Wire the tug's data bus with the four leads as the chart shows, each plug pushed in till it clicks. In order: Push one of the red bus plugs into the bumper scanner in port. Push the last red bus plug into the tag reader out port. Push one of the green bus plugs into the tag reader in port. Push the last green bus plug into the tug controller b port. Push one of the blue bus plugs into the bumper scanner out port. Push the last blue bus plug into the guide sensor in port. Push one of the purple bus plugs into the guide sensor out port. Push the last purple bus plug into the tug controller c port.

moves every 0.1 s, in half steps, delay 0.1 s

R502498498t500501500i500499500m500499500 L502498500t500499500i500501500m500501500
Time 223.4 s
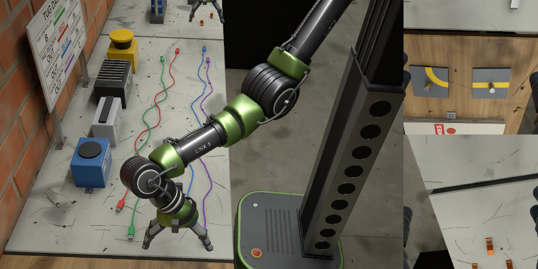C541 R513703683500600500400500509126t500425646i512574647m488574647e553618626 L493703383500600500600500491126t500575645i512426647m488426647e544627433

R500498494500498500500t500509500i500491500m500491500 L494494496500502502500t500491500i500509500m500509500
R493500486502496502500t500512500i500488500m500488500 L482486489500508502500t500488500i500512500m500512500
R487504474502492504500t500511500i500489500m500489500 L463476483502514504500t500489500i500511500m500511500
R479506463504490504500t500510499i500490499m500490499 L447466478502520504500t500489500i500511500m500511500
R472508451504486506500t500511500i500489500m500489500 L434462497502522504500t500489500i500511500m500511500
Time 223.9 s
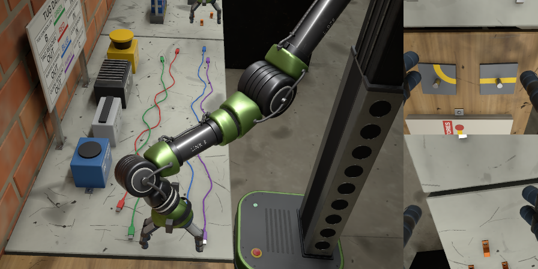C541 R511704680499600501400499505104t500438646i512560647m488560647e554621623 L488700380498600501599502485105t500562646i512439647m488439647e540623431

R466510439506484506500t500511500i500489500m500489500 L427468529500522502500t500489500i500511500m500511500
R463510431506482508500t500512500i500488500m500488500 L437490571500518500500t500489500i500511500m500511500
R461510427506480510500t500511500i500489500m500489500 L456516600498512500500t500489500i500511500m500511500
R471514427504482508500t500511500i500489500m500489500 L475542617498508498500t500489500i500511500m500511500
R487522424t500511500i500488500m500488500 L481554623498506500500t500489500i500511500m500511500
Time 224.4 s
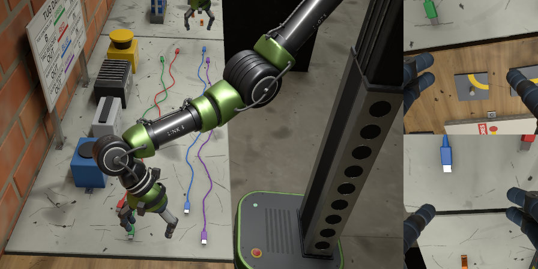C541 R503706665493600505401493491071t500455646i512544647m488544647e557630610 L475700395499600501596502473072t500545646i512456647m488456647e534621438

R505528426498500502500t500512500i500488500m500488500 L487554619500504500500t500489500i500512500m500512500
R517530429496508498500t500504500i500498500m500498500 L496552612500502500500i500507500m500507500
R522528441494510496500t500513497i500491498m500491498 L510546598500500498500t500488498i500509499m500509499
R522526451494510496500t500504500i500496500m500496500 L521538583500496498500t500496500i500504500m500504500
R521520463494508496500t500513497i500489498m500489498 L525528563t500488497i500509498m500509498
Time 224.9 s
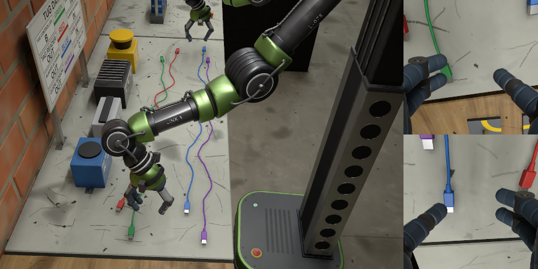C541 R505713651494600503400494494044t500470644i512531646m488531646e562635603 L474711418500600500596500471045t500530645i512469646m488469646e536627449

R517514471496508498500t500525492i500479495m500479495 L524520545502496500500t500476492i500520495m500520495
R511508482t500498501i500500501m500500501 L519510527t500501500i500500501m500500501
Li500495501m500495501
Ri500511503m500511503
Lt500507502
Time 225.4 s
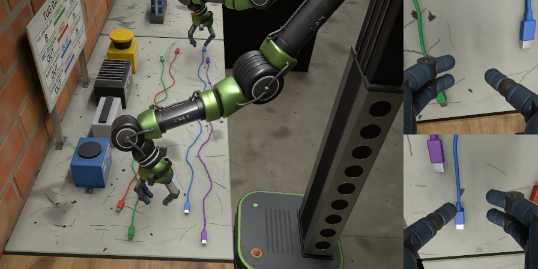C541 R507715647495600502400495498040t500471645i512528647m488528647e563636601 L478713424500600500596500473039t500528645i512472646m488472646e540630452

R502498500
hold
hold
hold
R506496500 L504498500
L504498500
